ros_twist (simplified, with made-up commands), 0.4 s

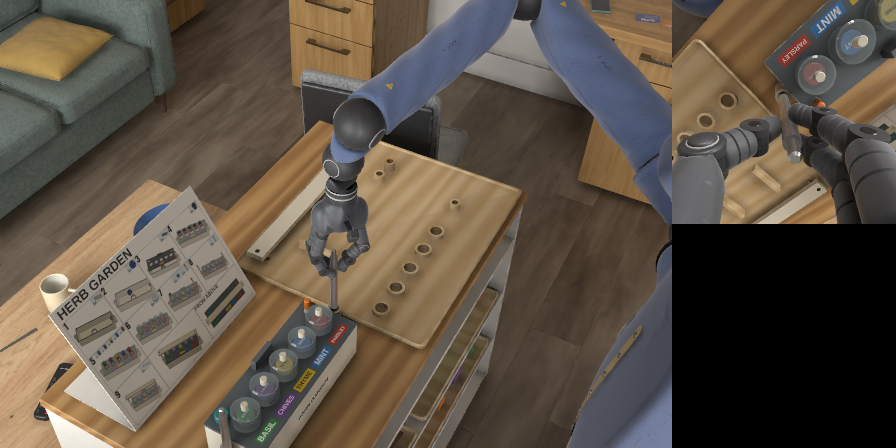R 713 -61 222, 3 4 -100, 69 72 5, 2, tips 0 -12 176, 15 13 178, -15 11 178. Base. Camera 131 930 1407, 37 -63 -68, -86 -51 0

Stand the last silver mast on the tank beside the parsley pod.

twist: {linear: {x: 0.001, y: 0.000, z: -0.047}, angular: {x: 0.01, y: 0.00, z: 0.00}}
gripper: {position: 0.000}
thumb: {thumb_x: 0.000, thumb_y: 0.000, thumb_z: 0.000}
index: {index_x: 0.000, index_y: 0.000, index_z: 0.000}
middle: {middle_x: 0.000, middle_y: 0.000, middle_z: 0.000}
cmd_vel: {linear: {x: 0.000, y: 0.000}, angular: {z: 0.000}}
